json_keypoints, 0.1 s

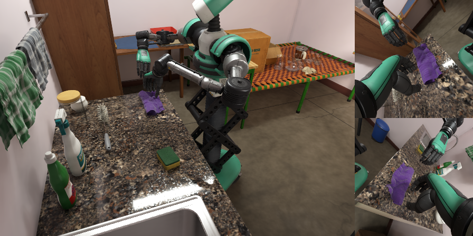R 398 -100 283, 18 2 -98, 5 100 3, 44, tips 15 17 125, 21 76 125, 4 77 125, -13 77 122, -28 80 109. L 396 125 281, 18 -1 -98, -6 100 -2, 45, tips 15 -17 124, 21 -77 125, 4 -77 125, -13 -78 122, -28 -80 109. Base. Camera 606 1126 826, -26 -78 -57, -95 32 -1
{"right": {"points": [375.8, -102.6, 401.0, 396.4, -132.7, 282.2, 399.5, -68.3, 283.9], "thumb": [14.9, 17.1, 124.6], "index": [20.9, 76.4, 125.2], "middle": [4.0, 76.6, 125.2], "ring": [-12.8, 77.2, 121.7], "little": [-28.0, 79.6, 109.0]}, "left": {"points": [374.9, 126.0, 399.3, 394.1, 157.6, 280.6, 398.2, 92.7, 281.8], "thumb": [15.1, -17.0, 124.1], "index": [21.1, -77.0, 125.1], "middle": [3.9, -77.0, 125.2], "ring": [-12.7, -77.7, 121.8], "little": [-28.0, -80.1, 109.3]}, "base": [0.0, 0.0, 0.000]}

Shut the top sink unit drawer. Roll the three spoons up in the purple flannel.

{"right": {"points": [386.3, -101.9, 397.4, 392.5, -143.2, 275.9, 409.0, -53.0, 280.8], "thumb": [14.9, 2.3, 124.6], "index": [20.9, 91.8, 125.3], "middle": [4.0, 91.9, 125.2], "ring": [-12.8, 91.5, 121.8], "little": [-28.0, 93.3, 107.5]}, "left": {"points": [385.5, 122.2, 396.2, 390.3, 164.6, 274.8, 408.4, 73.8, 279.2], "thumb": [15.1, -1.7, 124.2], "index": [21.1, -91.8, 125.1], "middle": [3.9, -91.8, 125.2], "ring": [-12.7, -91.9, 121.8], "little": [-27.0, -92.8, 107.8]}}
